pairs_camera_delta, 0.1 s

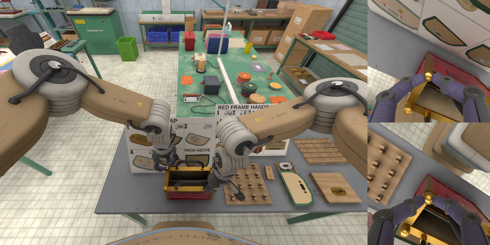R 121 248 539, 0 67 75, -86 37 -34, 10, tips 0 -14 145, 0 13 146. L -70 186 592, 0 67 74, 86 -38 34, 9, tips 0 13 145, 0 -13 145. Base. Head 0 48. Camera 731, 0 -67 -74

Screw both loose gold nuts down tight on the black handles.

R: position x=+0 y=+0 z=+0 rotation rx=-0.1 ry=-0.8 rz=-0.9 grip=+5 thumb thumb_x=+0 thumb_y=-3 thumb_z=-1 index index_x=+0 index_y=+3 index_z=-1 | L: position x=+0 y=+1 z=+1 rotation rx=+0.2 ry=-1.0 rz=-1.0 grip=+6 thumb thumb_x=+0 thumb_y=+4 thumb_z=+0 index index_x=+0 index_y=-3 index_z=+0 | base forward=+0 left=+0 turn_left=+0.0
